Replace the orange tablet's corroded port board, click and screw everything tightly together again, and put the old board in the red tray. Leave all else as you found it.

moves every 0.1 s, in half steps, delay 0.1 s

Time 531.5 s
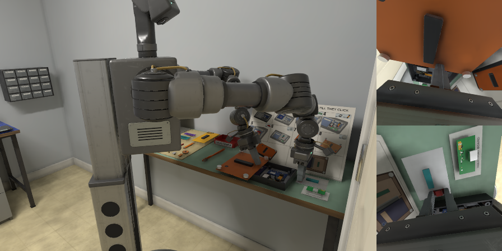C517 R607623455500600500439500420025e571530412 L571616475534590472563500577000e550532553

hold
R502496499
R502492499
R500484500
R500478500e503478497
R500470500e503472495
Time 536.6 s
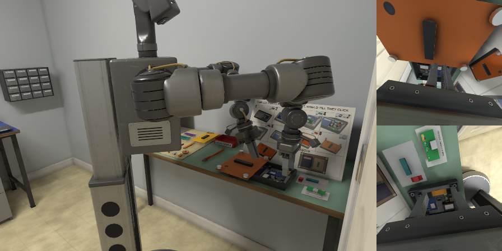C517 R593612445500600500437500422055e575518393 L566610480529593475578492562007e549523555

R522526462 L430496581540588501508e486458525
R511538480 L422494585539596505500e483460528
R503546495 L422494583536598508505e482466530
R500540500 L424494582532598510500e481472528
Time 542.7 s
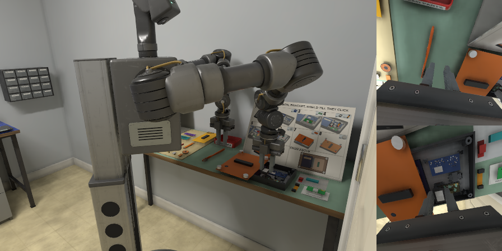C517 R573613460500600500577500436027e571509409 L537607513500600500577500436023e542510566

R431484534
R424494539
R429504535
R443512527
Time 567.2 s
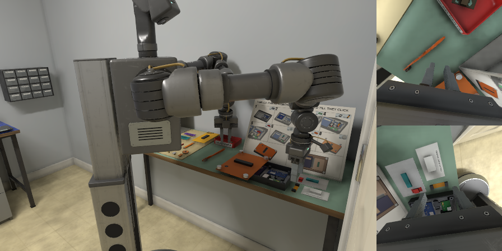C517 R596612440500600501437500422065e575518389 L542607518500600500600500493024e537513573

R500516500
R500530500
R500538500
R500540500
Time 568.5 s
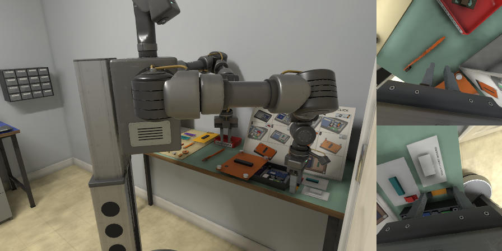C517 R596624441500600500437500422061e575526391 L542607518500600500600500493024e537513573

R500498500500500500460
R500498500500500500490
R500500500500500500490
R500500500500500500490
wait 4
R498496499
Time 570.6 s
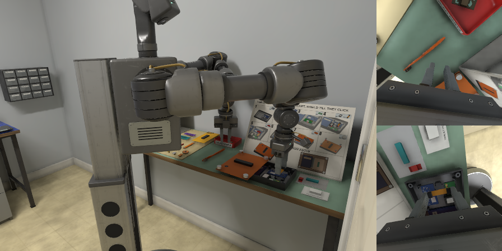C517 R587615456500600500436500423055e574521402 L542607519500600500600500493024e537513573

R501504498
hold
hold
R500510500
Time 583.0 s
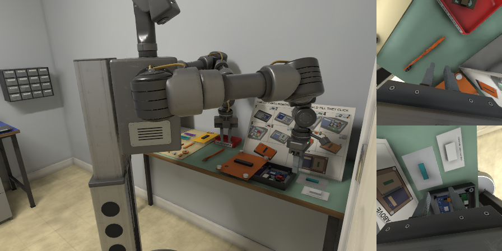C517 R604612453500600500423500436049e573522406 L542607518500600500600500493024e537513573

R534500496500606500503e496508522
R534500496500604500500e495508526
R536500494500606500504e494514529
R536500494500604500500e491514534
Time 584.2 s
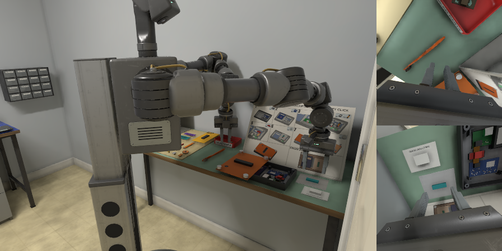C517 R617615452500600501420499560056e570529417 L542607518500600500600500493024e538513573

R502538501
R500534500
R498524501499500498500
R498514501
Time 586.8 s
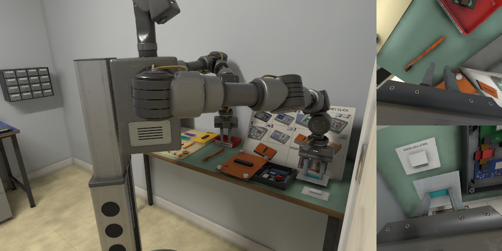C517 R617617452500600500420500560043e570529417 L542607518500600500600500493024e538513573

R446470514500432500500e519448444
R426480517502408499500
R416490518501394502500
R410498522501386502500
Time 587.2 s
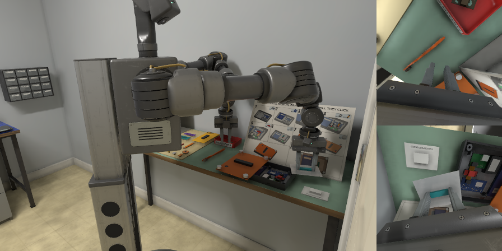C517 R605612455500600500401500511043e573519407 L542607518500600500600500493024e537513573

R409502522500386500500
R416508520500394500500e497470503
R426514517499406502500e496482514
R451518510499438502500e496498516
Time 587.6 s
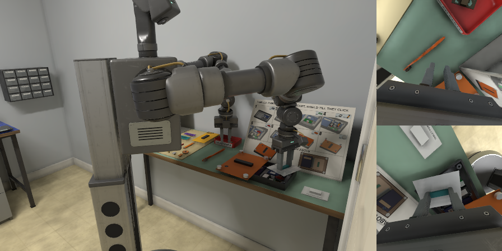C517 R587613459501600500423500436043e572514408 L542607518500600500600500493024e537513573

R480522504500476500500e500510506
R498516501e501510502
Re501504498
R500500500
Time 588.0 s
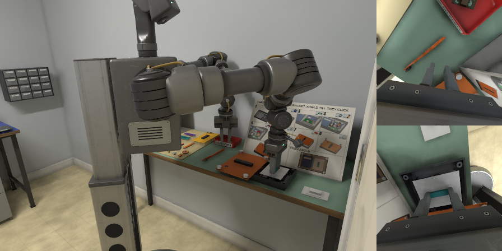C517 R583616460500600500436500423043e572516408 L542607518500600500600500493024e538513573

hold
hold
R500506500
R500514500
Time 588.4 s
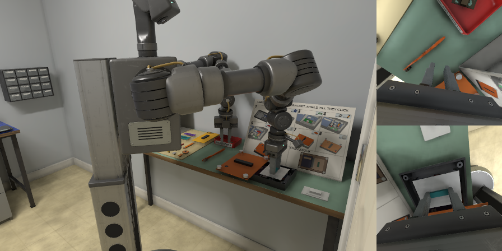C517 R583617460500600500436500423043e572516408 L542607518500600500600500493024e538513573

R498514501
R498510501
R500510500
R500514500
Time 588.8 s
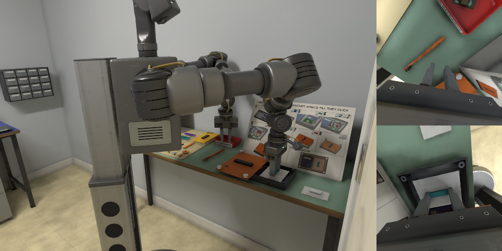C517 R583619460500600500436500423043e572518409 L542607518500600500600500493024e538513573

R500520500
R500528500
hold
hold
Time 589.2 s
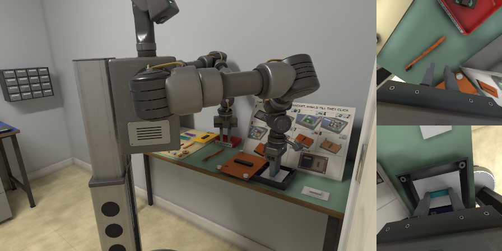C517 R583620460501600500436500423043e572519409 L541607518500600500600500493024e538513573

R498516501
R498508501
R498504501
R498502501501500502513
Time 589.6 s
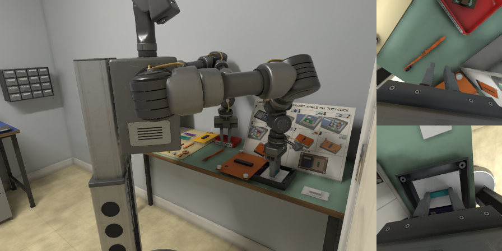C517 R583620460501600500436500423043e572518409 L542607518500600500600500493024e538513573

hold
hold
hold
hold
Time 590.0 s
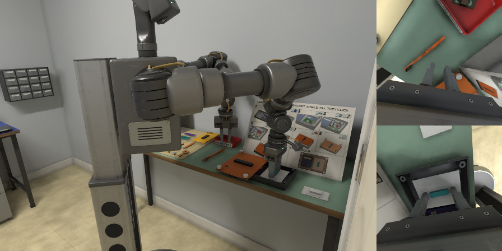C517 R583620460500600500436500423056e572518409 L542607518500600500600500493024e537513573

R499498498
R499494498
R501486498 L499500498
R500478500
R500470500
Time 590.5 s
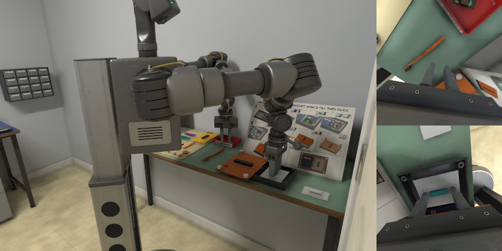C517 R583617460500600500436500423056e572517408 L542607518500600500600500493024e538513573

R500466500
R500474500
hold
hold
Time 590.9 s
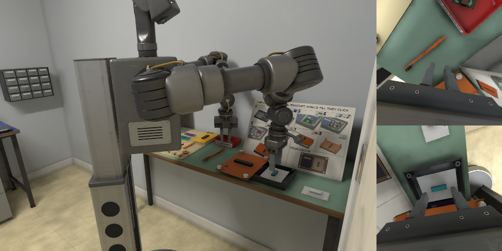C517 R583612460500600500436500423056e572513407 L542607518500600500600500493024e538513573

hold
R521490494500472500496e497480503 L508502479500484500503
R544478485500442500490e494462502 L516502454500466500506
R565466479500418500500 L526504430500452500500
R572464475500408500494 L530506416500444500504
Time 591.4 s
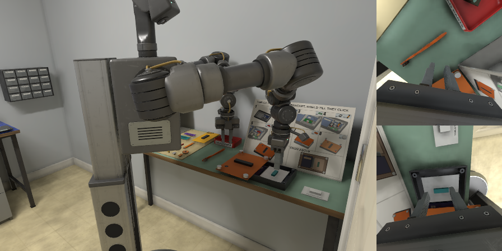C517 R589609458500600500460500408046e571507408 L544607512500600500600500509030e543513564

R576462476502402499500e494472502 L533506411500438500500
R574462477500400500494e498490499 L531506412500438500503
R576460474500398500500e499500504 L531506412500438500500
R572462475500404500496e499506511 L530506416498442501500
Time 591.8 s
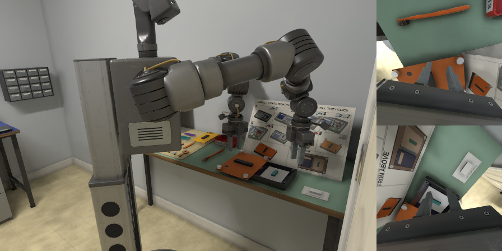C517 R605601453500600500531500405034e570504409 L551609493500600500586500552036e552515546

R563468480499418498500e499510511 L524504431498452501500
R548476486499434498500e498510515 L518504447499462498500
R527486492500462500500 L511502472499478498500
hold
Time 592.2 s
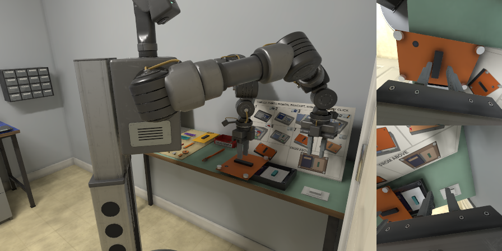C517 R617595449500600500576500435030e570505412 L556610480500600500564500576036e555517535

hold
hold
R500500500
hold
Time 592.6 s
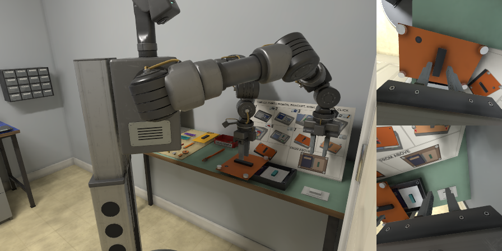C517 R618595449500600500577500436030e570505412 L556610479500600500564500577036e555517535

L499506498
L499520498
L498528499
L500526500
L500518500
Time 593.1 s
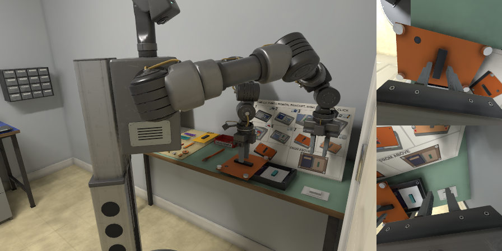C517 R618595449500600500577500436030e570505412 L556614479500600500564500577036e556521535

L500512500
hold
L498502501
L500502500500500500464
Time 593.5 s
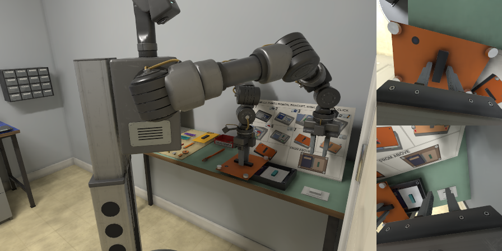C517 R618595449500600500577500436030e570505412 L556616479500600500564500577036e556523534

hold
L500500500
hold
hold
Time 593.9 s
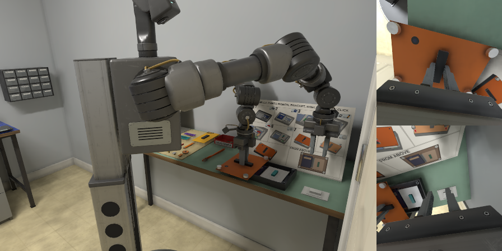C517 R618595449500600500577500436030e570505412 L556617479500600500564500577021e556523534

hold
L500490500
L501480496500504500500e501476496
L507472475500522500500
L515470452500542500500
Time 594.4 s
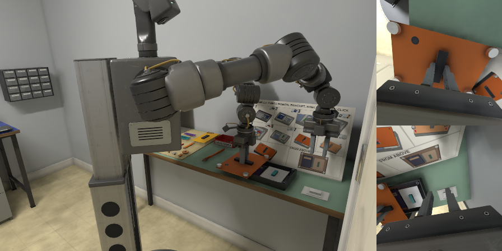C517 R618595449500600500577500436030e570505412 L556613477500600500569500573021e556519532

L524480437500564500500
L528492440500580500500
L532498458500590500500
L531498479499594498500e500480463
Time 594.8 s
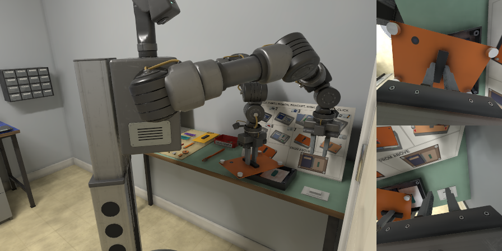C517 R618595449500600500577500436030e570505412 L562611466499600500597501525021e557516520

L530500489499596498500e499476473
L529502494499594498500e498478480
L529506494499594498500e498486480
L529506494500586500500e498486480
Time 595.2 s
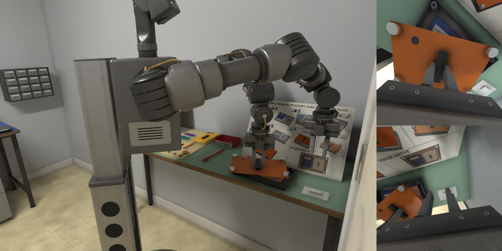C517 R618595449500600500577500436030e570505412 L569612464500600500590500457021e557511515

L518504497500556500500e499490488
L506500500
hold
hold
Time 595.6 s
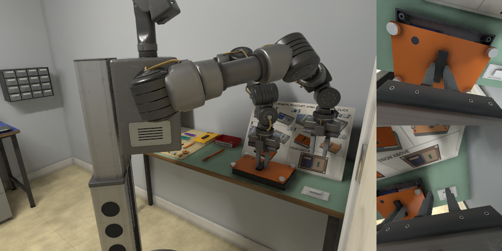C517 R618595449500600500577500436030e570505412 L571612463500600500577500436021e557510513

hold
hold
L509500510
L517500522
L517504524
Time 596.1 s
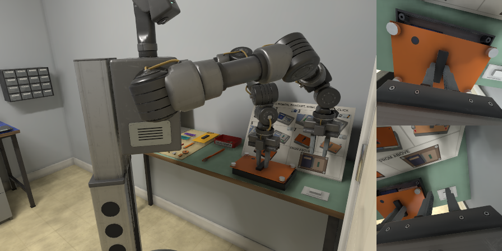C517 R618595449500600500577500436030e570505412 L572612465500600500577500436021e557510515

L514506519
L507510509
L502510501
L499506498
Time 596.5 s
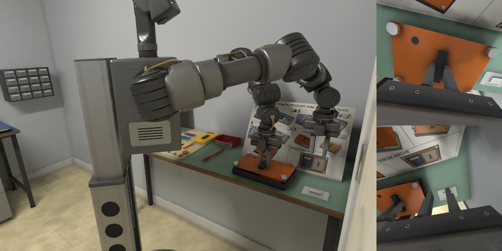C517 R618595449500600500577500436030e570505412 L575614468500600500577500437021e557512517

hold
hold
L499502502
L499506502
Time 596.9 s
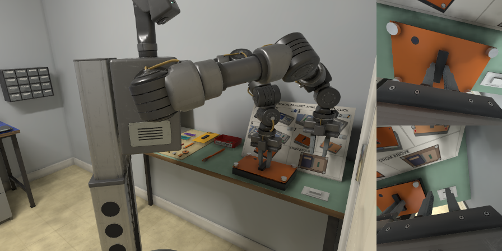C517 R618595449500600500577500436030e570505412 L575615468500600500577500437021e557512517

L500506500500502500500
L500504500
L500502500
L500504500500500500517
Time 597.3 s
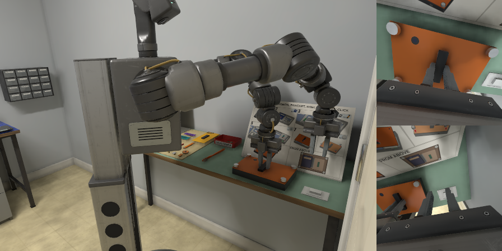C517 R618595449500600500577500436030e570505412 L575616468500600500577500436021e557513517

L500502500
hold
hold
hold
hold
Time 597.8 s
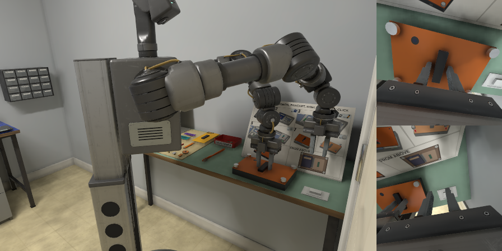C517 R618595449500600500577500436030e570505412 L575617468500600500577500436038e557514517

L500496500
L500490500
L500484500
R496502499500494500500 L499478502500492500500
R477512494500468500500 L492476521500460500500
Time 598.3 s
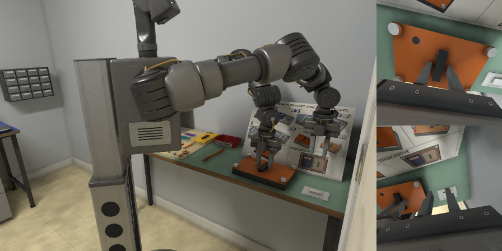C517 R618595449500600500577500436030e570505411 L575614468500600500577500436038e557512517

R455522490500436500500e510492455 L484476540500426500497e495492556
R440530486500414500500 L481482551500406500500e495502562
R433532484500404500500 L482490553500400500500e493508562
R430534481500398500500e504490457 L482498553500398500500e493514562
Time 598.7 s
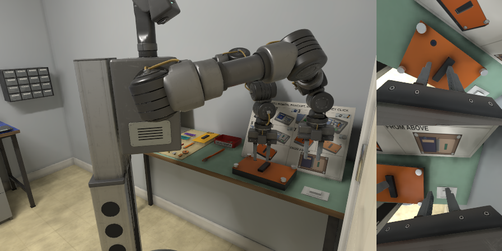C517 R608600447500600500598500480030e571502402 L572610477500600500599500486035e556512530

R428534481501398502500e507504459 L482500553501398502496e490514561
R430534483501400502500e507508467 L484500552501400502500e487514558
R430534483500400500500e506512469 L483502555500398500500e486516558
R437528485500410500500e504508478 L483504551500404500500e484516554
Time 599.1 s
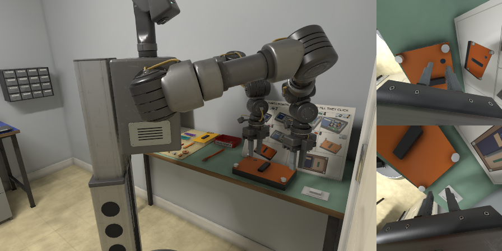C517 R593607443500600500585500552030e573503394 L569610488500600500582500557031e553515542

R447520488499424502500 L484504544500416500500e486516544
R471510492499456502500 L491502526501450502500e491508527
R489502497500486500500 L496502509501482502500e498502507
R499500498500498500500
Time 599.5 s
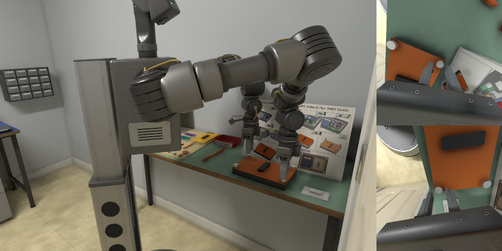C517 R584611441500600500554500584030e573503393 L566611496500600500546500589031e551517549

L499500498500500500500
hold
R501502502 L500502500
R501512502 L500514500
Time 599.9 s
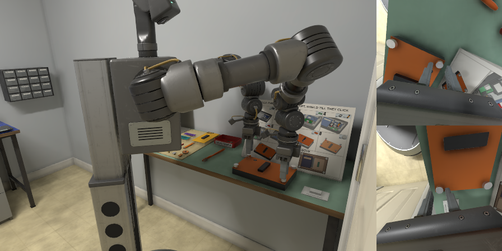C517 R584611441500600500554500584030e573503393 L566611496500600500545500589031e551517549

R500524500 L500526500
R500526500 L500526500
R500518500502500499470 L500518500500500500469
hold
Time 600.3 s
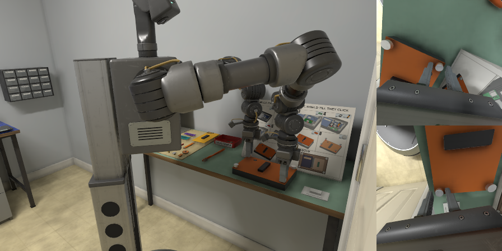C517 R584615441500600500554500584030e573507394 L566615496500600500545500589031e552521548

hold
R500500500
R500500500
hold
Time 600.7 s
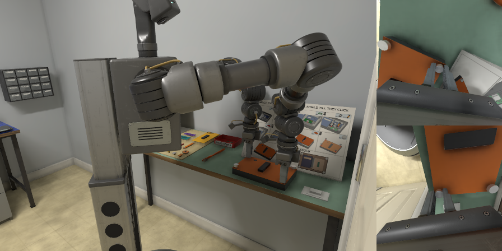C517 R584616441500600500554500584018e573507394 L566616496500600500545500589018e552521548

R500500500500508500500 L499500498500508500500
R500500500500550500500 L499500498500550500500
R500500500500596500500 L499500498499596498500
R500500500500618500500 L499500498499618498500e502480491
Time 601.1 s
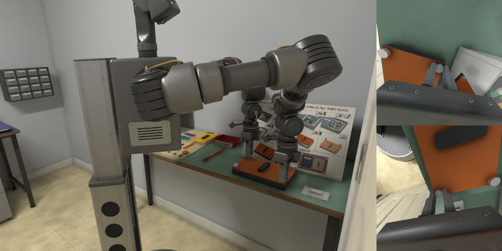C517 R584616441500600500580500560018e574510392 L566616496500600500573500568018e552520548

R500500500500622500500 L499500498500622500500
R500500500500620500500 L499500498500620500500
R500500500500620500500 L499500498500622500500e502476487
R500500500500622500500 L499498498500624500500
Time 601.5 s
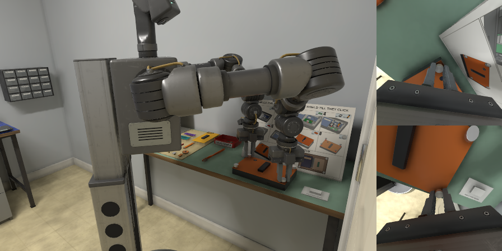C517 R584616441500600500597500476018e575516389 L566616496500600500599500485018e552515546

R500500500502622499500e501524489 L499498498500622500500
R500500500502622499500 L500498500500620500500
R500500500500622500500 L500498500500622500500e501478489
R500500500500622500500e503510495 L500498500500622500500
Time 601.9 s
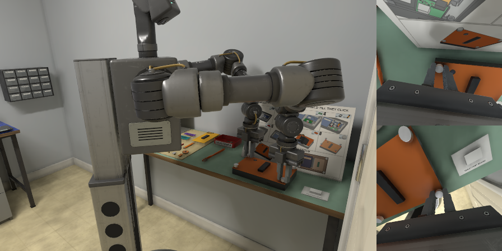C517 R584616441500600500542500409018e575521387 L566616496500600500550500414018e553511544

R500500500500622500500e501504498 L500498500500622500500
R500500500500620500500e501504498 L500498500500620500500
R500500500500622500500e500498500 L500498500500622500500e499494498
R500500500500624500500e502496499 L500498500498624501500
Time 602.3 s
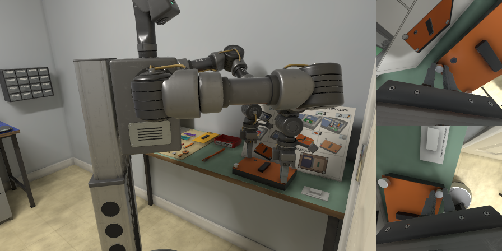C517 R584616441500600500455500411018e575521387 L566616496500600500464500407018e553508541

R500500500500622500500e500496500 L499498498498622501500e500500500
R500500500500622500500 L500498500500622500500e499502504
R500500500500620500500e501502498 L500498500500620500500
R500500500500620500500e500498500 L500498500500620500500e499502504
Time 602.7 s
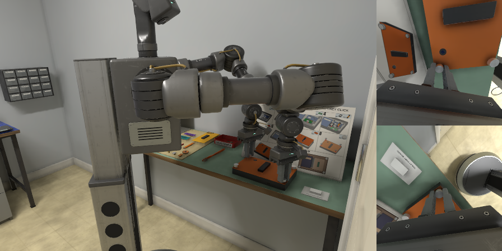C517 R584616441500600500402500479018e575522386 L566616496500600500405500469018e553507541

R500500500500622500500e501494502 L500498500500622500500e500506506
R500500500500624500500e501500498 L500498500498624501500
R500500500500614500512 L500498500498616501512e499498502
R500498500500574500500 L500498500500574500500
